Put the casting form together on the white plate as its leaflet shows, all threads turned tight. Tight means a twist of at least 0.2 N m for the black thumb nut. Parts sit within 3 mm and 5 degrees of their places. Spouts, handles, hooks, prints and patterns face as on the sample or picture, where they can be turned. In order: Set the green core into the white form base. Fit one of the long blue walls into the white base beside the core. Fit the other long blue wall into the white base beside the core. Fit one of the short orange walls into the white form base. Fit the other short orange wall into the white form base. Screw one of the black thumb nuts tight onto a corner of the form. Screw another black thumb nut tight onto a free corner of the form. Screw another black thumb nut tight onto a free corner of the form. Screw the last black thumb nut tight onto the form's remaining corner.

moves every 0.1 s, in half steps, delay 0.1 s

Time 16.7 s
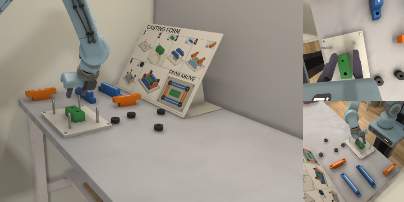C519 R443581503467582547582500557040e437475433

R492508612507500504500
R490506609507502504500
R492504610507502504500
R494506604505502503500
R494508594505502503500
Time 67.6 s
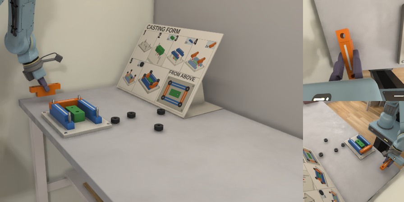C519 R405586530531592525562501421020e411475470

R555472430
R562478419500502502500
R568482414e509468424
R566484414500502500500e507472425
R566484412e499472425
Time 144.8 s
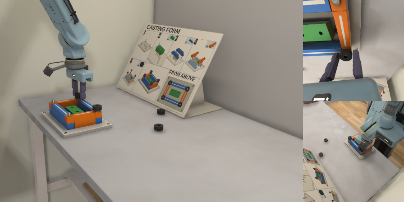C519 R437585508500600500422500562036e411471463

R496500483500384500500
R500500484500384500500
R504500485500386500500
R506500483500386500500
R510500486500388500500
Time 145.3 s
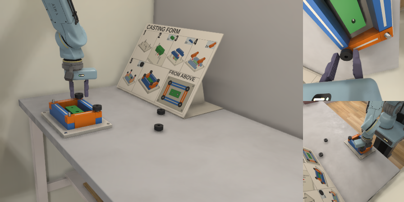C519 R437585504500600500409500458036e420471455

R513500489500388500500
R517502492500388502500
R516500496500390502500
R515500500500392500500
R516500502500394500500
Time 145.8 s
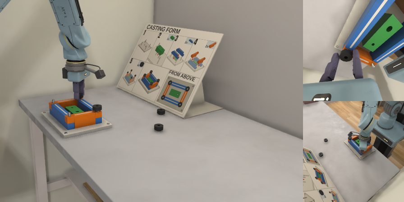C519 R440585501500600500494500400036e430474446

R515502506500394500500e551532472
R510502509500402500500e563544463
R506500510500422500500e550538474
R502500509500448502500e523520491
R499500506500476502500e506506500
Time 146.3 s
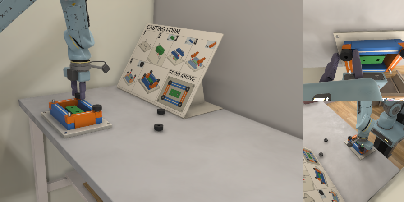C519 R444585503500600500576500435036e443482439

R500500502500496500464
hold
hold
hold
hold
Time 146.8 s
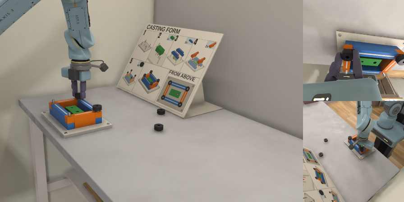C519 R443585503500600500582500443027e444483439

hold
R500500498500510500500
R499500496500534500500
R495500495500562500500e474478512
R492500492500586500500e447460530
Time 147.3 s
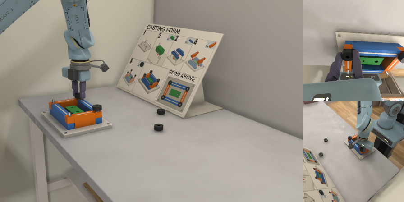C519 R443585503500600500575500434026e443482440

R489500493500602500500e444462533
R489500495500608500500
R488500499500608500500
R487500501500608500500
R489500503500610498500
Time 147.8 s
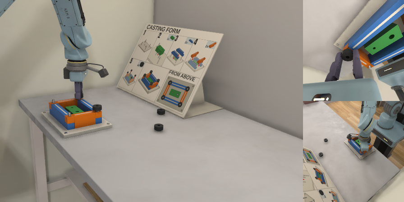C519 R440585502499600500492500400026e431474447

R490500508500612498500
R492500508500610500500
R493500511500612500500
R495500513500616500500
R498500514500616500500
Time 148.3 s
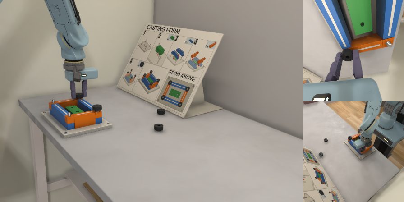C519 R437585504499600500409500458026e421471454

R502500515500618500500
R505500514500616500500
R507500512500618500500
R510500511500616500500
R512500509500614500500
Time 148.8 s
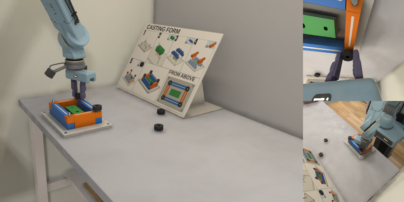C519 R438585507500600501423499564026e412471462

R515500506500616500500
R515500504500618500500
R516500500500618500500
R515500498500616500500
R514500493502616500500
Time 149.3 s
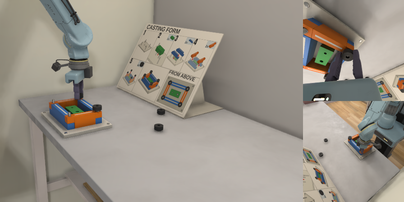C519 R441585508500600500523500597026e404472470

R513500491502618500500
R511500488502618500500
R507500487502620500500
R503500486500624500500
R502500486500626500500
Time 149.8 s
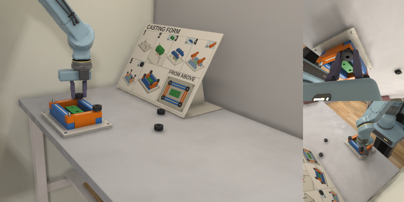C519 R444586506499600500596501527027e396475477

R497500487500606500500
R495500488500582498500
R498500493500550498500
R499500498
hold
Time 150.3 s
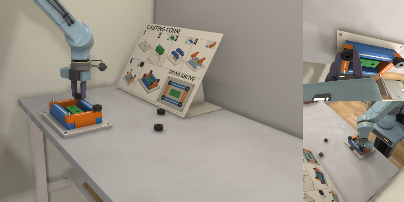C519 R443586503500600500586500449026e389478483

hold
R502500500500506500511
hold
hold
hold
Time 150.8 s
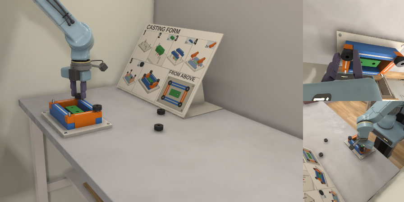C519 R444585503499600500585500447037e389478483

R500500498
R503496497
R505488497
R503470497
R505456497500492500500
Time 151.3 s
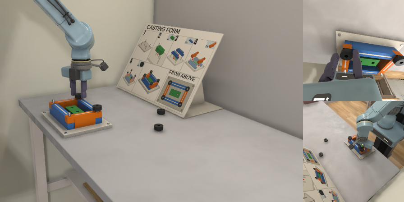C519 R444584503500600500584500446037e388477482

R517454492500478500500
R535464486500460500509
R554484475500436500500
R570502469500416500500
R579516465498406500500
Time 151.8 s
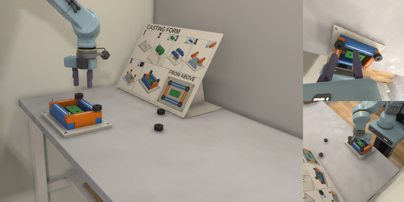C519 R451575500500600500597500475045e393472475

R582520463498402500500
R582520463500402500500
R582520463500400500500
R584522462500398500500
R582522463500398500500
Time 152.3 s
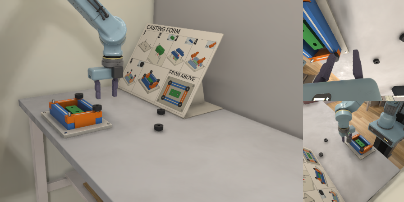C519 R474580490500600500578500562046e417476466

R582520463500400500500
R582520463500400500500
R579520465500402500500
R575522466500408498500
R561526472500424498500
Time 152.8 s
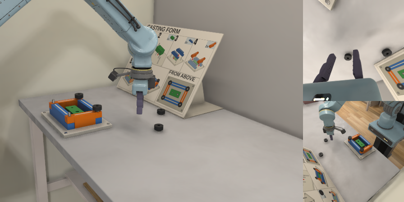C519 R497585480499600500494500600046e438484454

R542524480500444500500
R523520490500468500500
R509514496500486500500
R502506500
hold
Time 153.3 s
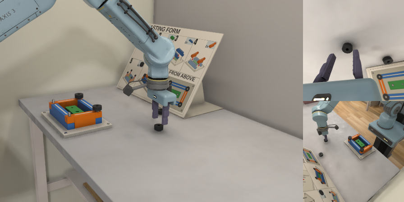C519 R507591475499600500451499587046e448492447

R500500500
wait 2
R500510500500506500500
R502522500500512498500
R502528499500510500500
R503526497500506500500
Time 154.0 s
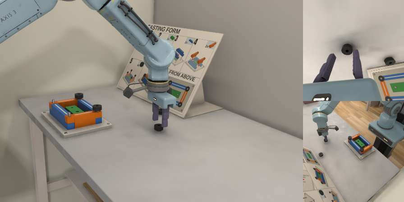C519 R507593475500600500455500589046e448493448

R503518497
R500512498
hold
hold
R500500500500500500460
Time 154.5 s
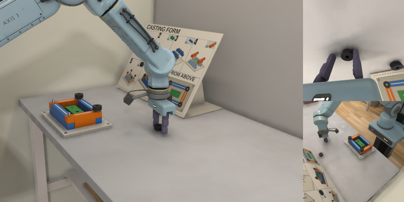C519 R508598475500600500457500590046e450495449

R500500500500500500460
R500500500500500500460
R500500500500500500467
hold
hold
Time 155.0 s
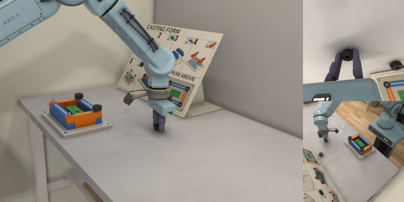C519 R508598475500600500457500590027e450495449

hold
hold
R498490500500498500500
R494480499500492500500
R483472496500476500500
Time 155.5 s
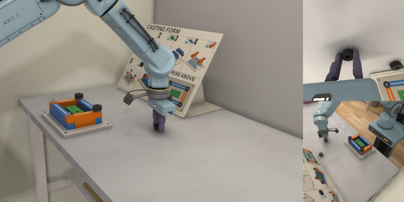C519 R508597475500600500456500590027e450495449

R469468494500456500500
R451470489500432500500
R438474486500412502500
R430478484500404502500
R427480485500400500500
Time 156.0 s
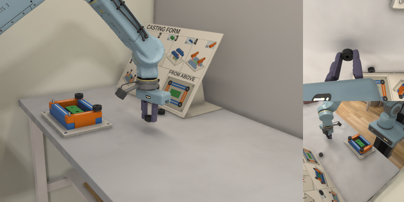C519 R497590472500600500418500557027e444485441

R427480485500400500500
R429480486500400500500
R429482486500400500500
R427482485500400500500
R430480484500400502500
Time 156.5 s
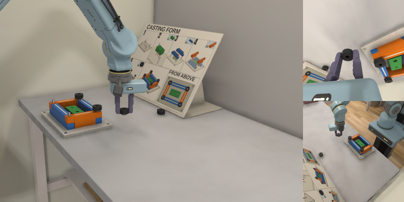C519 R477584468500600500407500464027e436473430

R430480484500398502500
R428480483500398502500
R427482485500402500500
R429482486500402500500
R433484487500404502500
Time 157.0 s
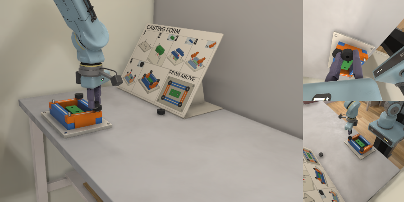C519 R458579464501600500476500403027e427465420

R445494488500420502500
R459506491501442502500
R477512494501466502500
R490512498500486500500
R498508500
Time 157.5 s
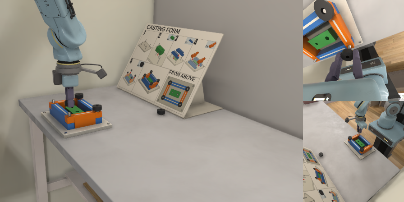C519 R444578461500600501540501408027e423462415

hold
R500500500
hold
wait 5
R500506500
R500512500500498500500
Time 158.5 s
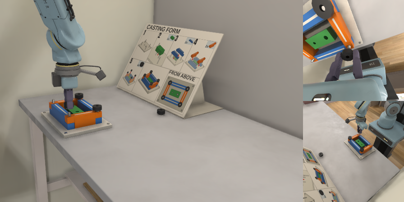C519 R444579461500600500541500409027e423463416

R500514498
R500514498
R500514500
R502514500
R500510500
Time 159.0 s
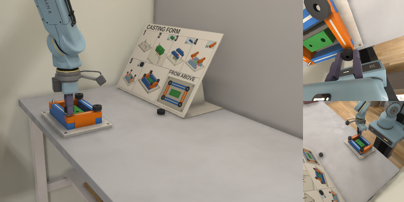C519 R444583460500600500542500409027e426464417

R500506500
R500504500500500500500
hold
hold
R498504500500524500500
R494504499500552500500
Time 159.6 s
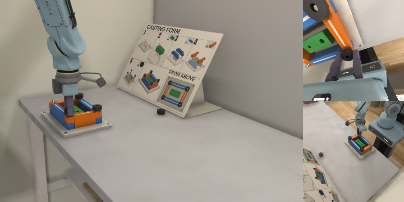C519 R444584460500600500542500409027e427465418

R492504498500580500500
R489504501500604500500
R487502503500614500500
R488502505500618500500
R489502510500620500500
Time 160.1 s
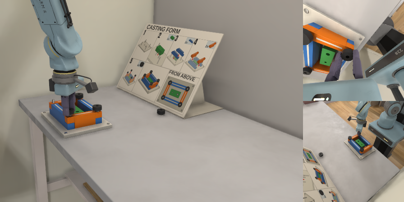C519 R441584460500600500466500406027e421462424

R491502510500620500500
R495502513500620500500
R497502514500618500500
R500502515500622500500
R502502515500620500500
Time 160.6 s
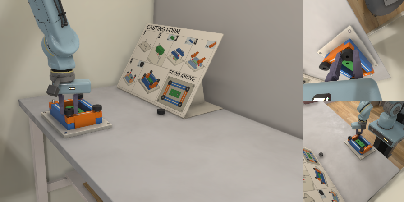C519 R439584463500600500400500490027e415461434

R507502514500618500500
R509502513500620500500
R512502509500620500500
R513502507500618500500
R514502503500618500500
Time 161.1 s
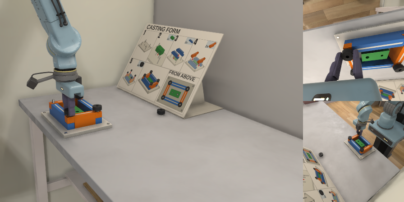C519 R441584466500600500449500586027e410461443

R514502502500618500500
R515502498500618500500
R514502495500618500500
R512502493500618500500
R511502490500620500500
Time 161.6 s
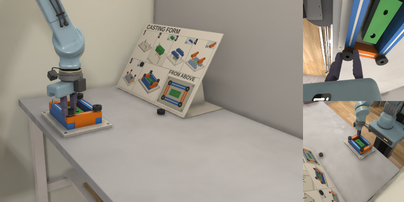C519 R444584466500600500555500584027e406463452

R507502489500618500500
R505502487500616500500
R501502488500618498500
R499502487500618498500e482510528
R495502488500616500500
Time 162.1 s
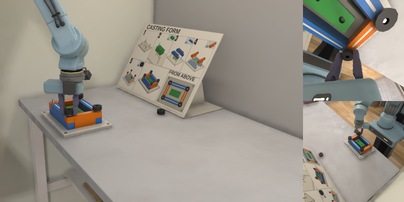C519 R446585463500600500599500486027e401465460

R492502490500616500500
R494500492500596498500
R495500497500568498500
R498500500500538498500
R500500500500514498500
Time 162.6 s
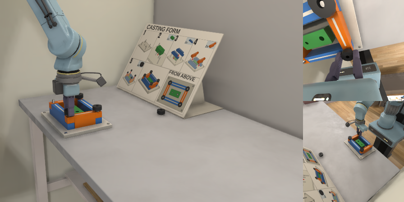C519 R444585460499600500548500412027e396468469

hold
hold
R502500500500500500510
R502500500500500500509
hold
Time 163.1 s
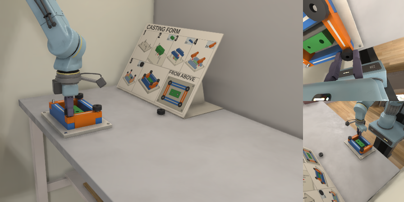C519 R444585460499600500541500409036e395469470

R500500502500498498500
R502500500500488498500
R506500500500466500500
R510500501500436500500
R511500507500406500500
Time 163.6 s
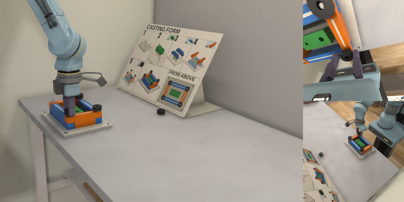C519 R445585460500600500558500419036e396468468

R509500513500390500500
R506500516500384500500
R504500516500384500500
R500500516500382500500
R496502515500384500500
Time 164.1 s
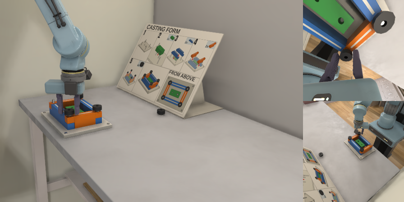C519 R447585464500600500599500511036e403465458

R492500514500384500500
R488500513498382500500
R485500511498384500500
R483500508500382500500
R485500502500384500500
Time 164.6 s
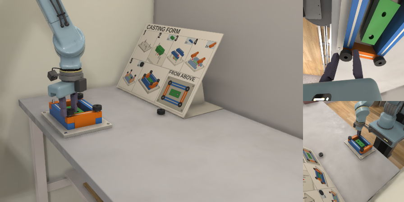C519 R444585467500600500533500594036e407463451

R484500500500382500500
R483500496500382500500
R484500492500384500500
R487500488500384500500
R491500487500386500500
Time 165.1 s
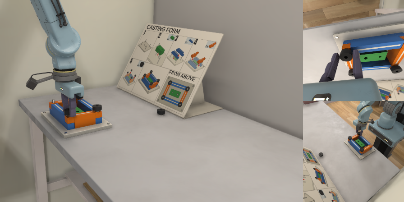C519 R440585466500600500429499570036e411461442

R494500484500384500500
R496500483500384500500
R500500484500382500500
R504500485500384500500
R508500484500382500500
